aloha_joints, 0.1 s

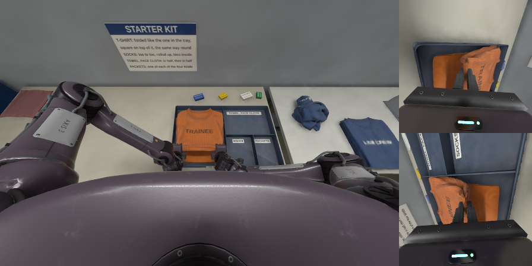R joints 32 42 -104 108 38 -63 -23, 374 -102 104, 62 0 -78, -78 1 -62, 7. L joints 75 21 -141 110 -23 -68 68, 376 111 105, 62 1 -78, 78 -2 62, 7. Torso joints 945. Base. Head 0 63. Camera 119 0 815, 45 0 -89, 0 -100 0
[1.310, 0.371, -2.468, 1.915, -0.402, -1.183, 1.185, 0.07, 0.556, 0.731, -1.822, 1.888, 0.667, -1.101, -0.407, 0.07, 0.945, 0.000, 0.000, 0.000, -0.001, 1.100]

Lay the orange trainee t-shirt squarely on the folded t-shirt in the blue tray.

[1.275, 0.319, -2.525, 1.887, -0.338, -1.224, 1.198, 0.05, 0.557, 0.692, -1.913, 1.840, 0.794, -1.077, -0.442, 0.05, 0.945, 0.000, 0.000, 0.000, 0.001, 1.099]
